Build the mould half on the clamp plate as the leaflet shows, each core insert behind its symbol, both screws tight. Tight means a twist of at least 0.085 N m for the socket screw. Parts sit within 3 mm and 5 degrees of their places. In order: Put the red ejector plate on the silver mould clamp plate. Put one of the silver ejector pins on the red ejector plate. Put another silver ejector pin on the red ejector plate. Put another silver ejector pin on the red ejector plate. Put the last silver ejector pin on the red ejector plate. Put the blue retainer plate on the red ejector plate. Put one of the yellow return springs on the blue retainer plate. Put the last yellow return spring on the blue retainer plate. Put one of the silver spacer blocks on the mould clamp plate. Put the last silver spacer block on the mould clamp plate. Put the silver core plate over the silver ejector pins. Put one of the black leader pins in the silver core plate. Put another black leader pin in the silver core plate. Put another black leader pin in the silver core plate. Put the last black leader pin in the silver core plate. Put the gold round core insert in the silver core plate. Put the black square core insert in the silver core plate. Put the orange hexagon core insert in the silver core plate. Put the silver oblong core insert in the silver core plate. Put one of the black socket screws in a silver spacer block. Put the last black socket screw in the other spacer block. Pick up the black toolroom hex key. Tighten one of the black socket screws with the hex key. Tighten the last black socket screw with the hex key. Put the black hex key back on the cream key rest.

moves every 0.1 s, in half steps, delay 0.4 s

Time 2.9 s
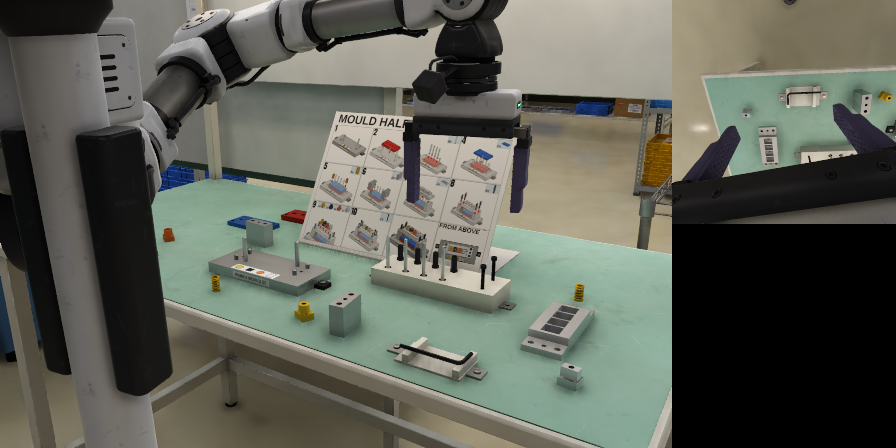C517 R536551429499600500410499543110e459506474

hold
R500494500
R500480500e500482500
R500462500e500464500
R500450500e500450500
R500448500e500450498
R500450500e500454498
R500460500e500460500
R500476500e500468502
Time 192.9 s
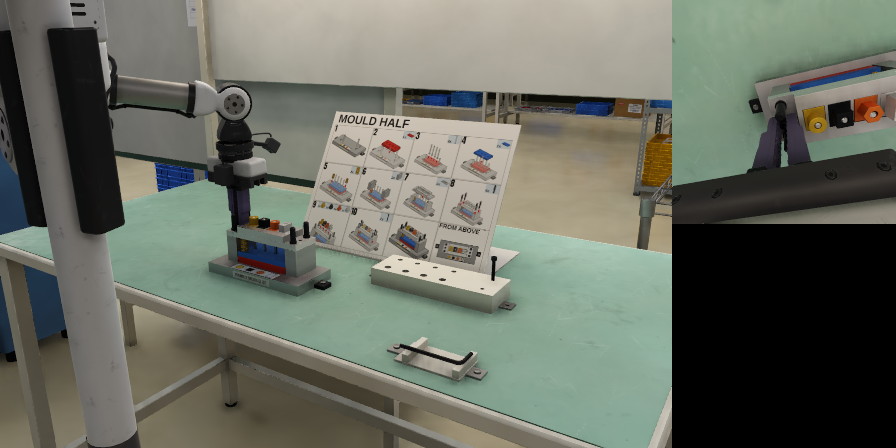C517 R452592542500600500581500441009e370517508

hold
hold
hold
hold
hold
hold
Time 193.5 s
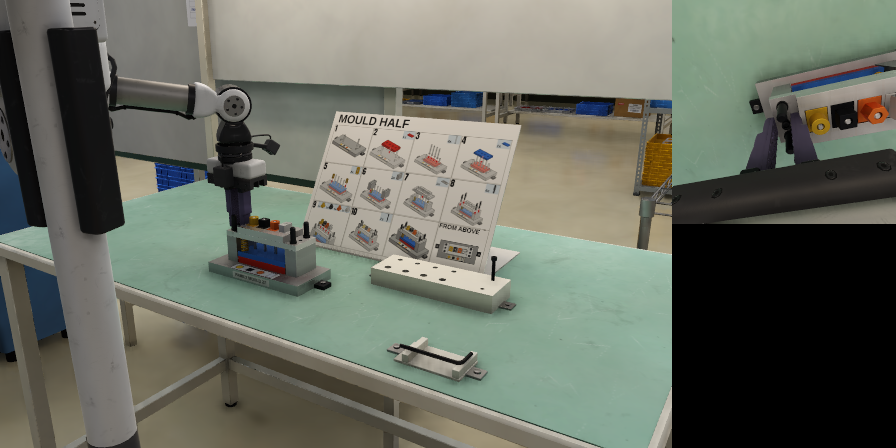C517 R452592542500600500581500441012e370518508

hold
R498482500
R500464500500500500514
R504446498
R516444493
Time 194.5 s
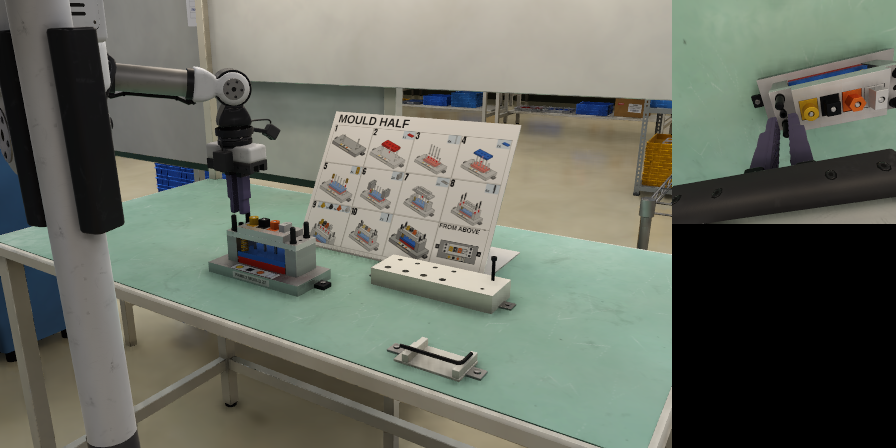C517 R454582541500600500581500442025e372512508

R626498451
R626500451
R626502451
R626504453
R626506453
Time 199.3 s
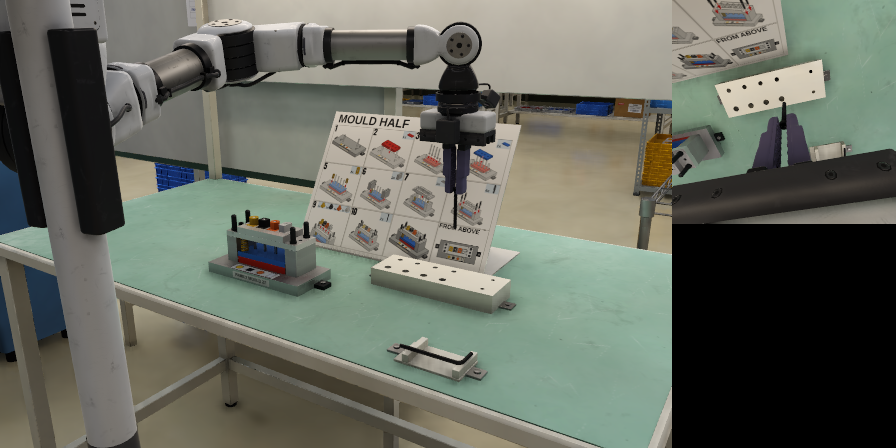C517 R542564505500600501581500442008e452506514

R379474530
R377484530
R377502530
R381520530
R393546528e393532490
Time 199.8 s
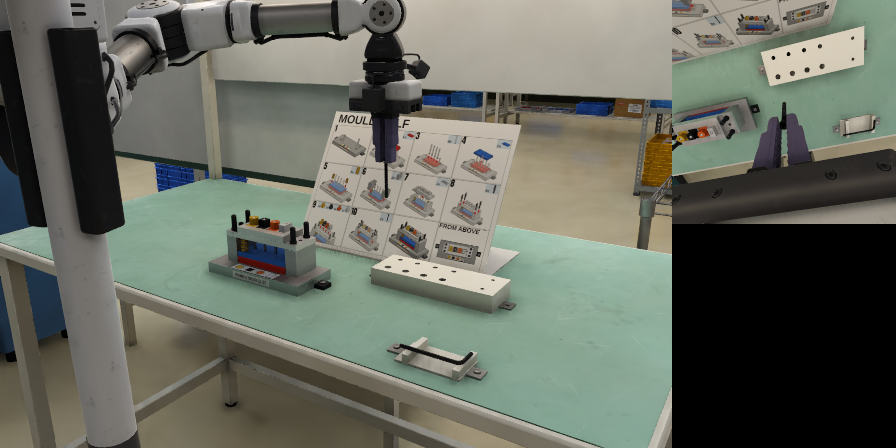C517 R516554512501600501581500442008e429501519

R411568525e411544491
R441580517
R466578510
R486562503
R494542500
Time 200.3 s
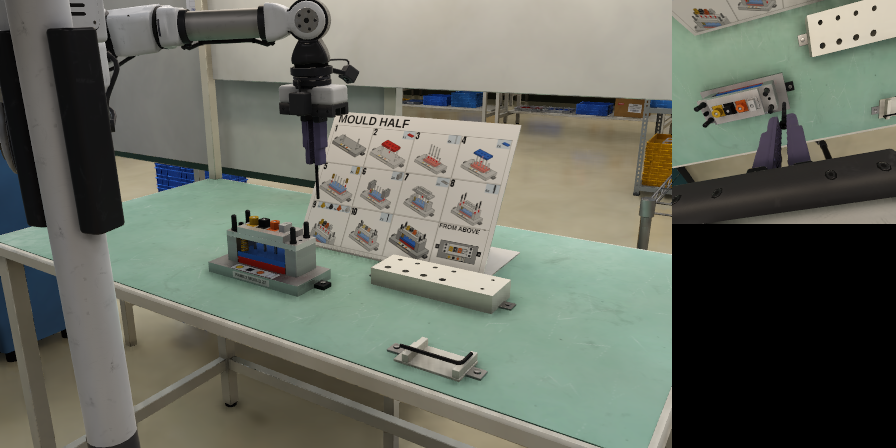C517 R486561520501600500581499442008e395505517

R498522500
hold
hold
hold
R502504502
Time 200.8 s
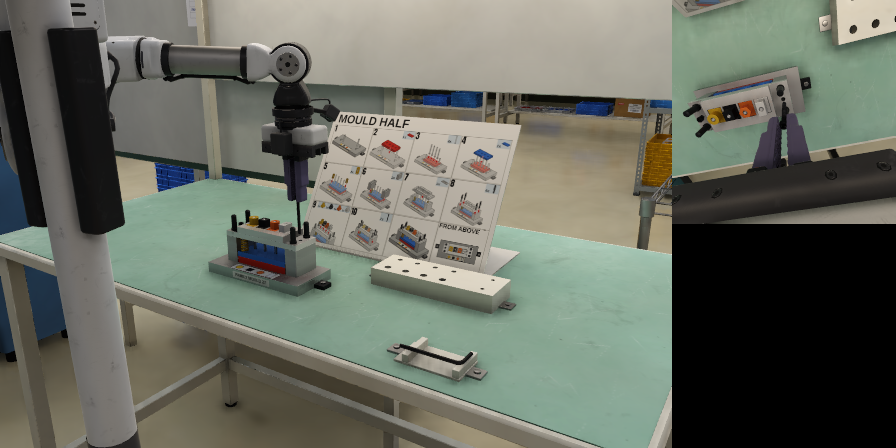C517 R481574521500600500581500441008e391511517

R502510504
R502512502
R500508500
R500506500
R500506500
R500510500
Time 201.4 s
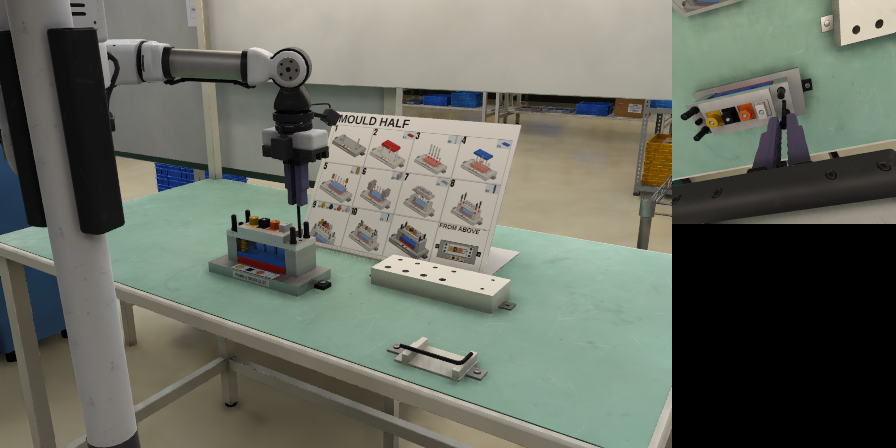C517 R481576521500600500581500441008e391512517

R500514500
R500514500
R500514500
hold
hold
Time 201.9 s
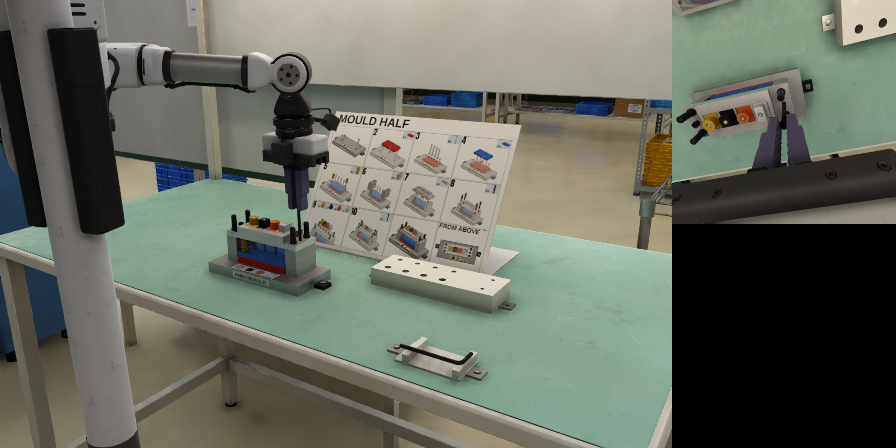C517 R481578521500600500581500441008e391513517

hold
R500506500
R500516500
R500524500
R500528502
R500532500
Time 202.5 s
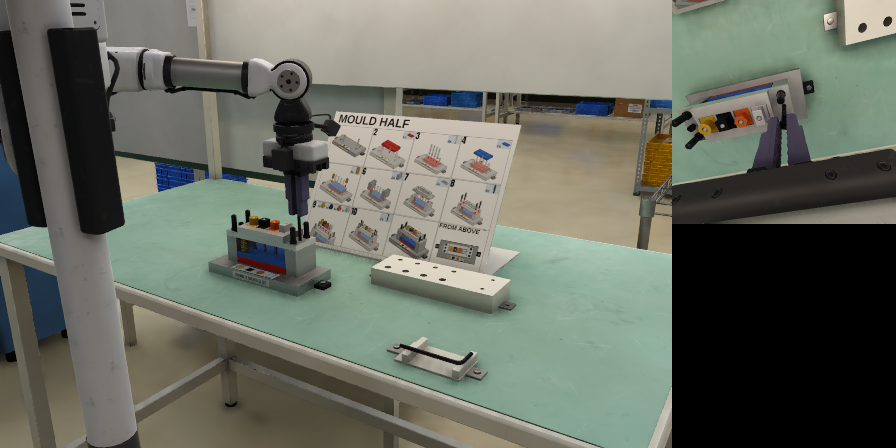C517 R481580521500600500581500441008e391514518

R502532500
R500532500
R500530500
R500522500
R500512500
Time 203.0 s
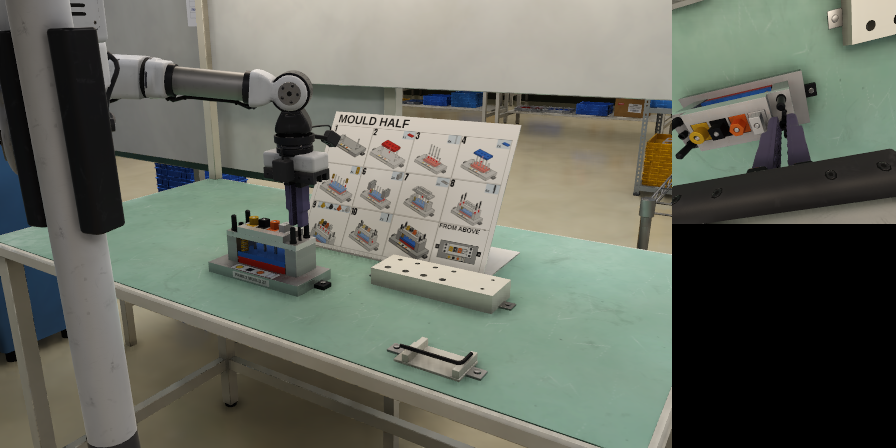C517 R481587521500600500581500441008e392517518

R500504502
hold
hold
R500502502500500500510
R500502502500500500503
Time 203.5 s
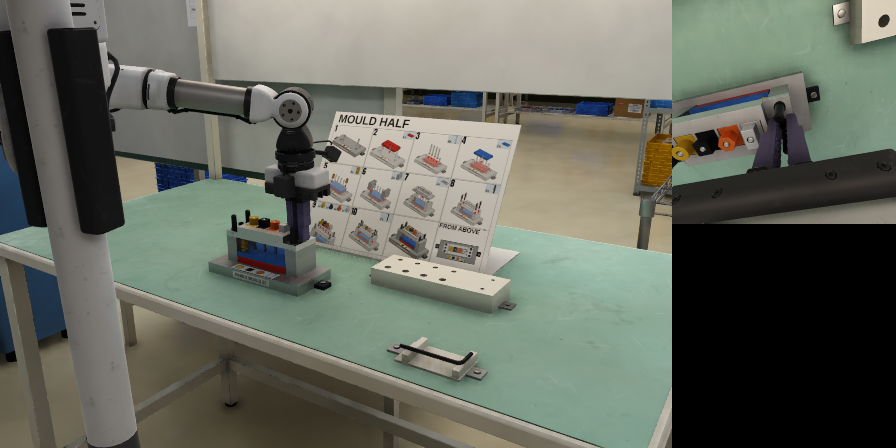C517 R481592521500600500581500441009e392520518

hold
hold
R498502502
hold
hold
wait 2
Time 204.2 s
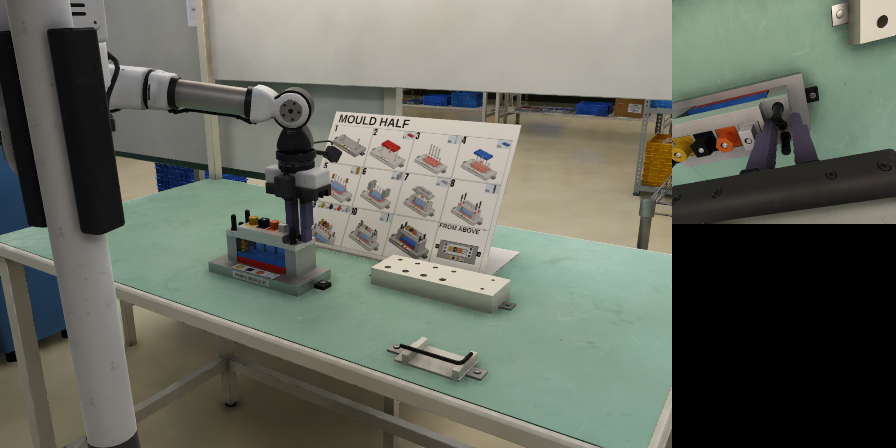C517 R482592521501600500581499441015e392520518

R500482500
R500464498500500500504
R504448494500504500500
R507448484502508502500
R524460457506524506500e532474506
R540476424509538510500e565482515
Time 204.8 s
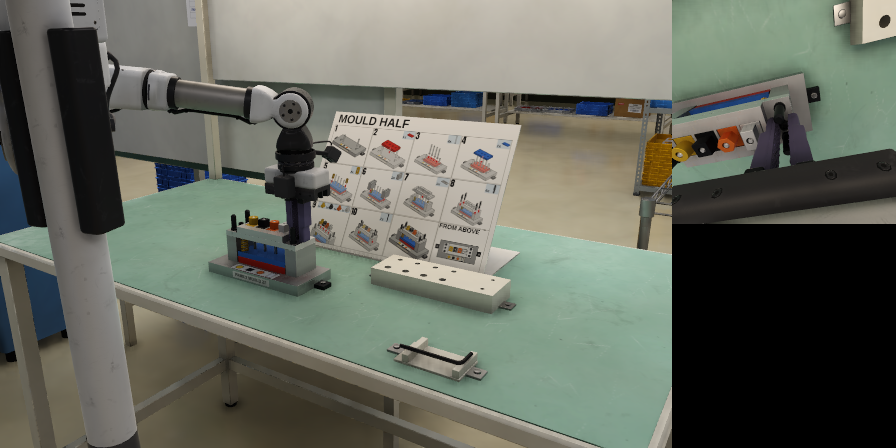C517 R482590521500600500581500441011e392518518

R555494401511550511500e593478517
R560500393515556511500e613478514
R562508391517558511500
R562510391517558509500
R562514391516556507500
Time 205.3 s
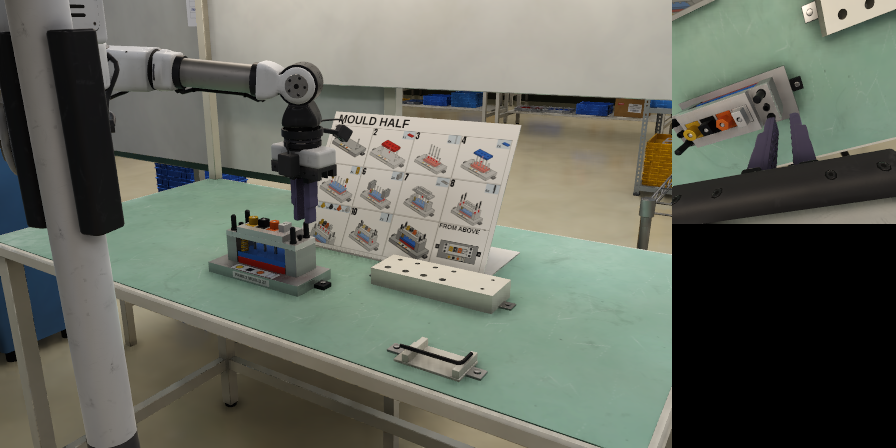C517 R487581510497600505568506427015e403512520

R562516389518556505500
R564520390518556503500
R566522390518556501500
R566524392518556499500
R566526390518556497500
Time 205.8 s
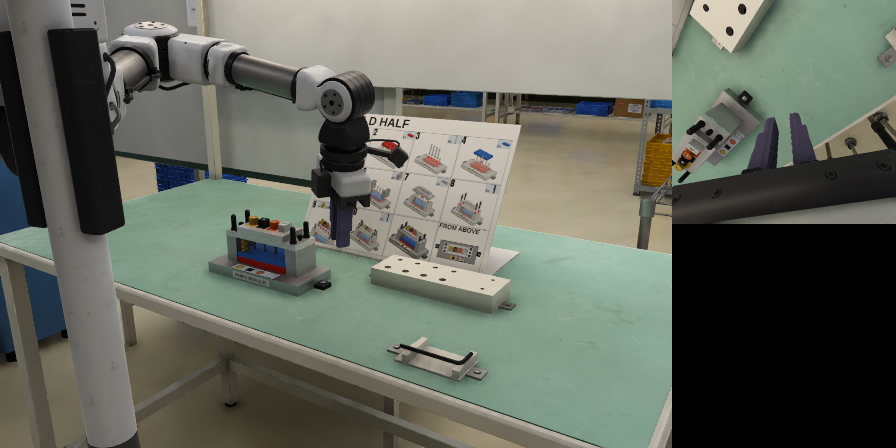C517 R502583483495597522525522406015e435508519

R566530390518556495500
R564536392518556495500e612524428
R559542405516550493500e596528427
R550544419512542493500
R533540446508530494500
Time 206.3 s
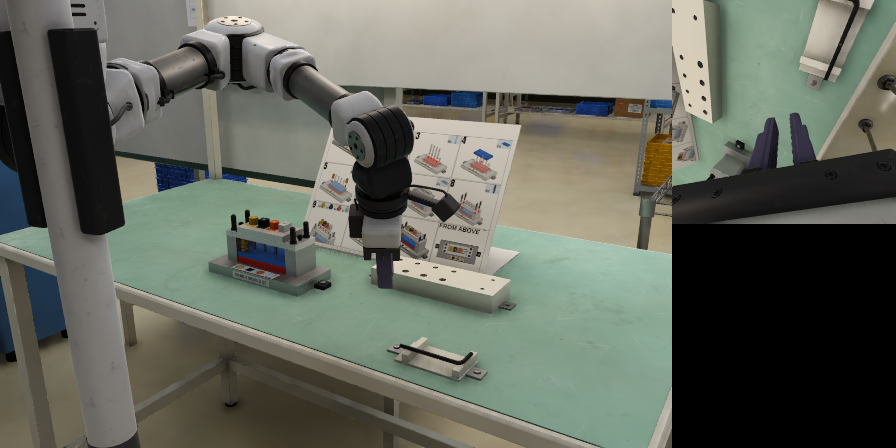C517 R519589456509593537478538410015e470508505

R518534469504520496500
R507522490
hold
hold
hold
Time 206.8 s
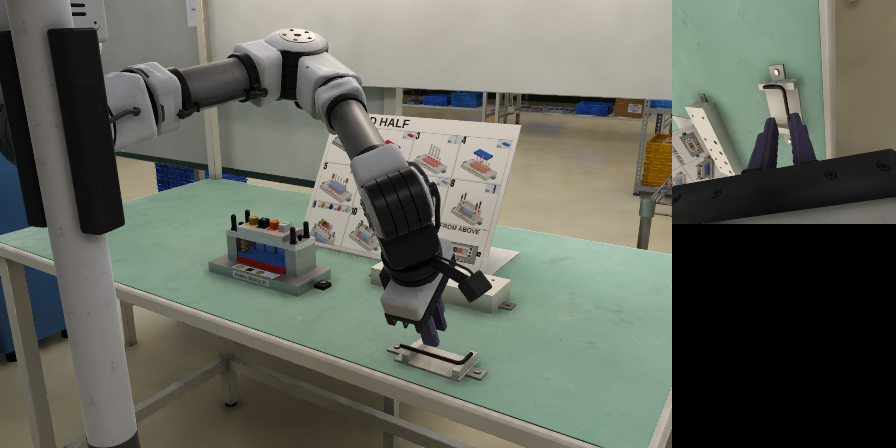C517 R530598437526587541451548427015e486513492

R505512510
R511524517502502500500
R513532523
R513530521
R511526517
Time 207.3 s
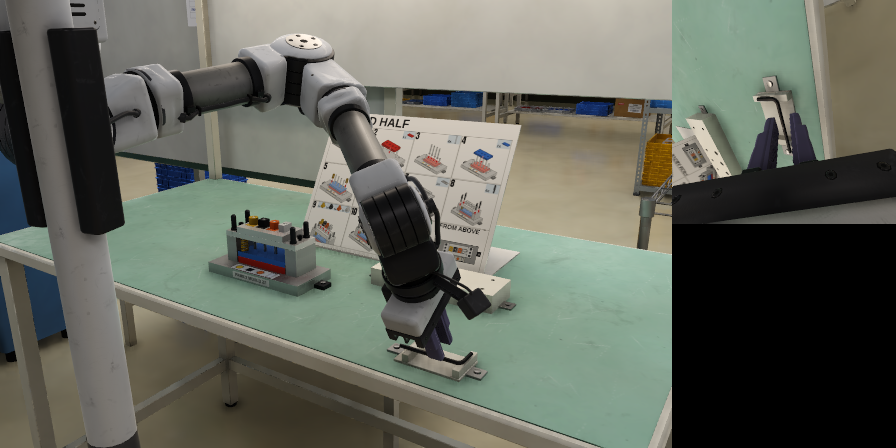C517 R532601436529587540449549430015e487515491

R509520514
R504514506
hold
hold
R500502500500500500495
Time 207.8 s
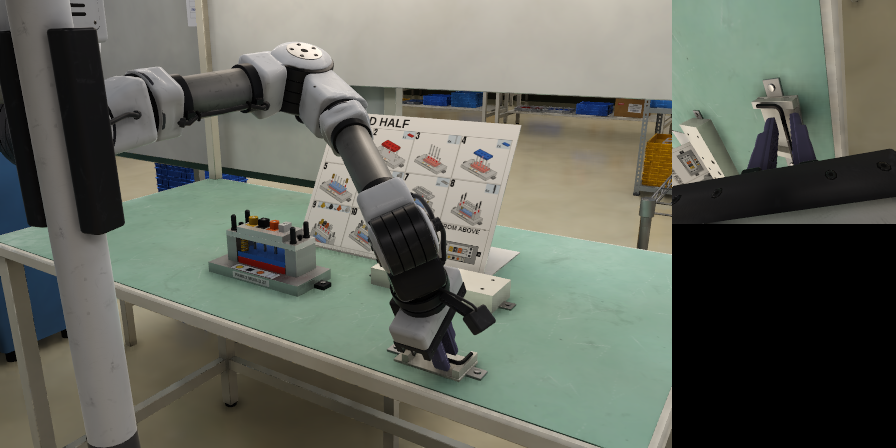C517 R535608441529587540448550430015e486518493

hold
hold
R500500500500500498496
R500498500500500498497
hold
R500500500500500500497
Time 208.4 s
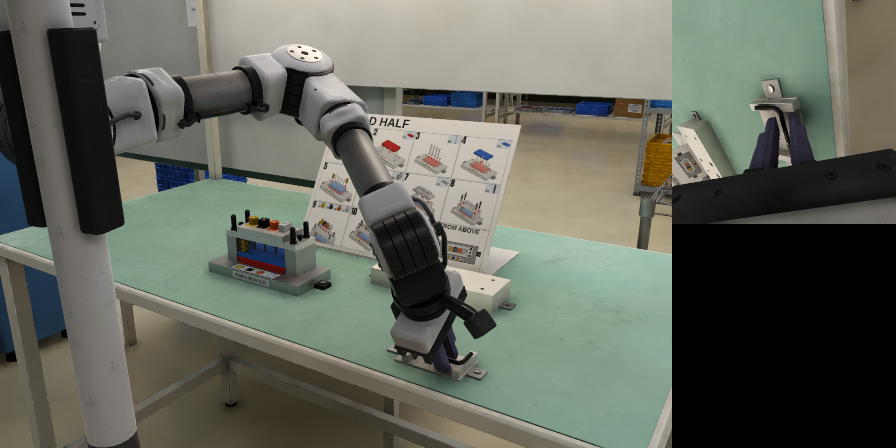C517 R535609441529587540448550430010e486519493

hold
hold
R500500500500500500505
hold
hold
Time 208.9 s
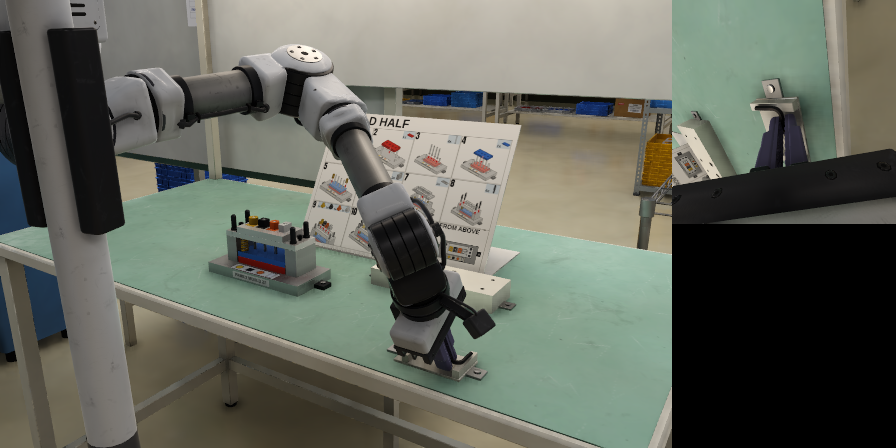C517 R535609441530586540449550430005e486519493

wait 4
R500482500
R498464504498500502500
R491452526492500506500
R483454553485500511500
R472464586477500517500
R463474606473500519500
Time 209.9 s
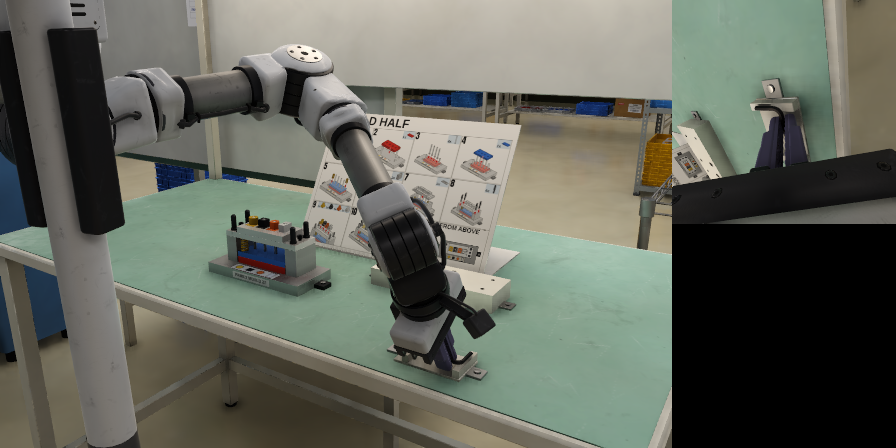C517 R535607441530586540449550430005e485517493

R460484616469500522500
R460490618469500522500
R460496618469500524500
R460500618469500524500
R460504616469500522500
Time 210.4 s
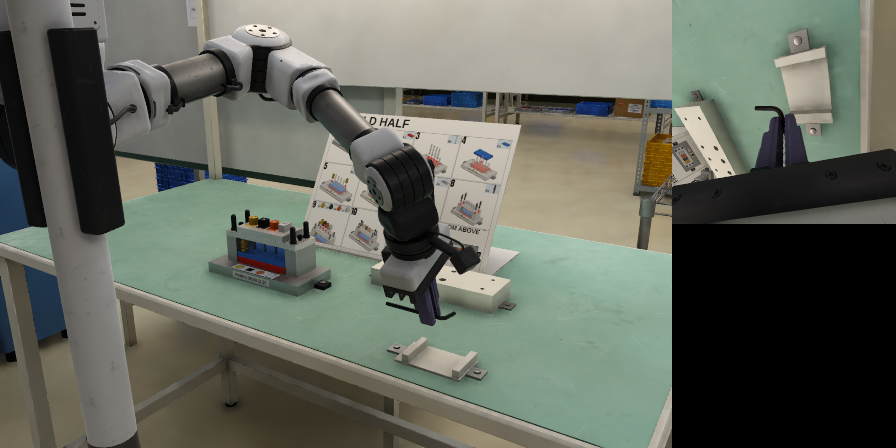C517 R528598459519595525444531423005e460510511

R460508614469500522500
R461512606473500519500
R467516590477500517500
R477518563483500513500
R486520541488500509500
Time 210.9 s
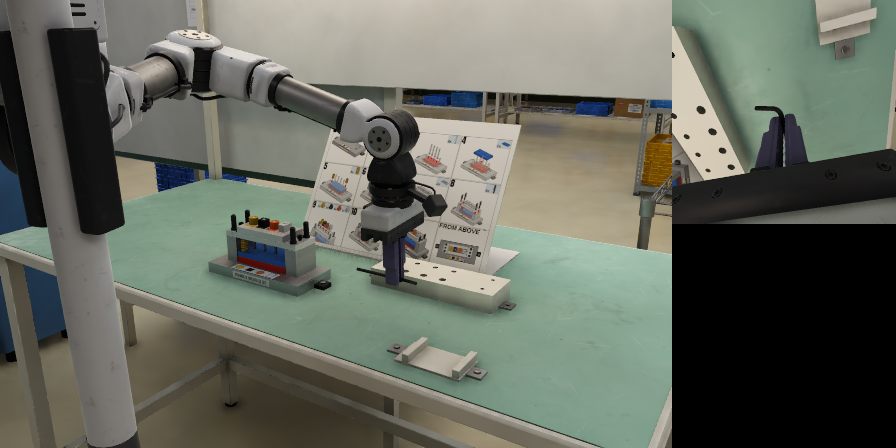C517 R519597488499600498441498419005e436515520

R495514518
R498506506
R500500500500500502500
hold
hold
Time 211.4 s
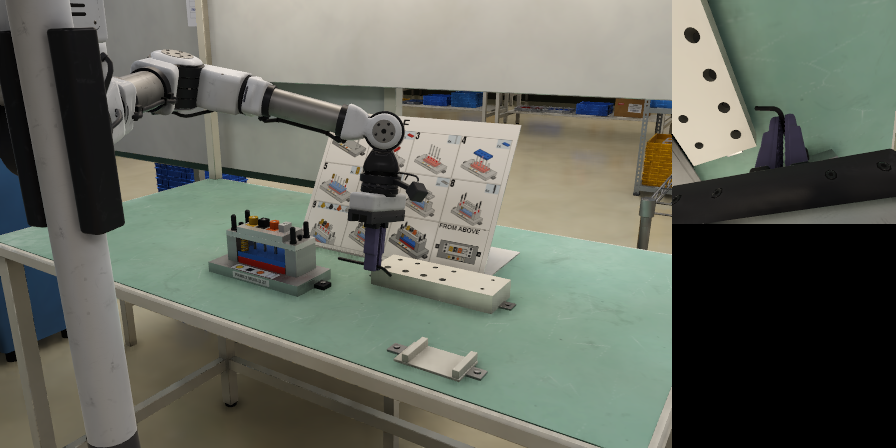C517 R512602506488597481443477421005e432521522

hold
R502500504
R507500510502500502500
R509500510
R506500508
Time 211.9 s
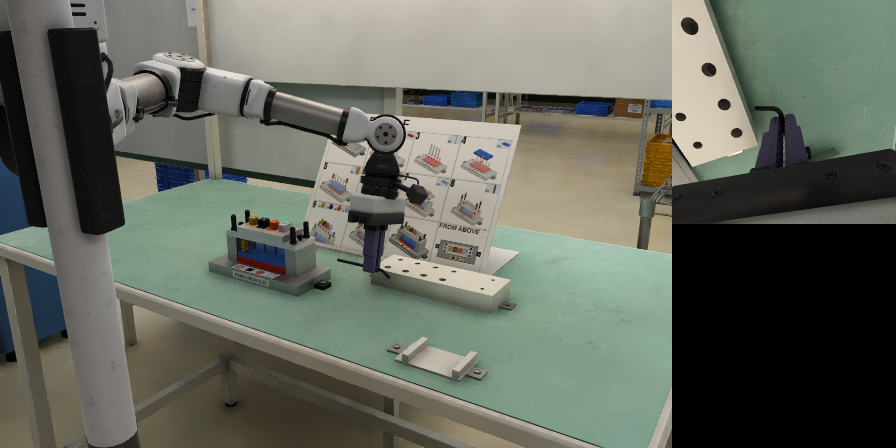C517 R512602506487597481443477421005e433521522

R504498508504502498500
R504496508506502496500
R506494508508500494500
R506494508508498494500
R506494508508500494500
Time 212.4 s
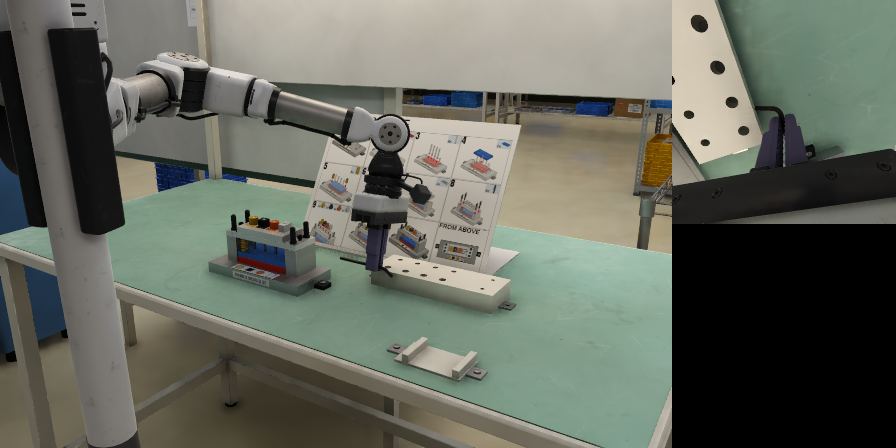C517 R514602508486597482443477421005e435521521

R506496508508500494500
R507496510510500493500
R505496510510500493500
R504496508508500496500
R504498508508500496500
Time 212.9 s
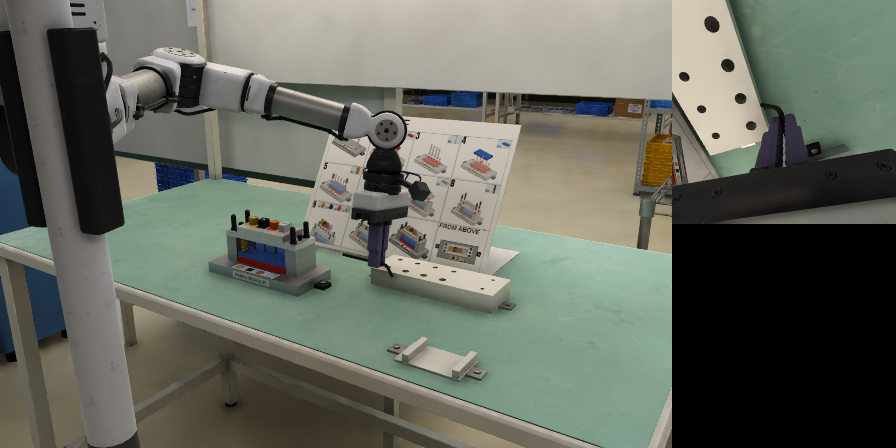C517 R515601509491599488441485420005e433519521

R506498508508500496500
R506500508508500494500
R506500508508500494500
R504500508508500494500
hold
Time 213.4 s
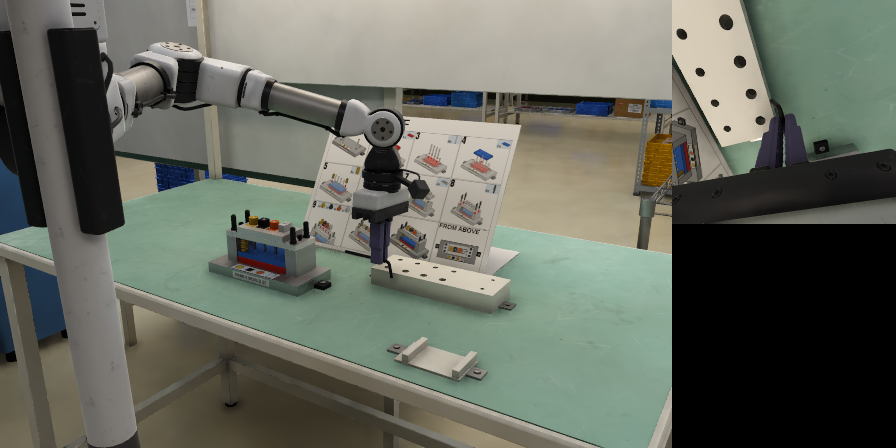C517 R516600512496600496441494419005e432517521

R502500502
hold
hold
hold
R496484496500492500490
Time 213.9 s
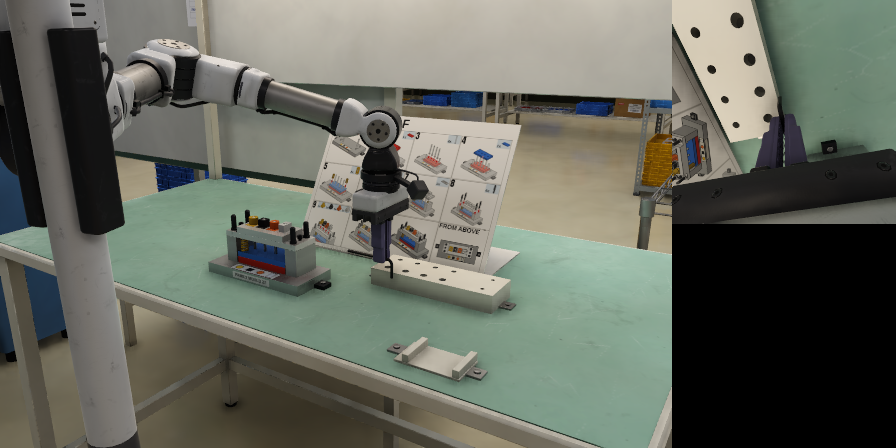C517 R517600513500600500441500419004e431516521

R490464495500482500500
R478446501500456500500
R469438512500430500500
R457440520500410500500
R447446525498400500500
R441456527498396500500
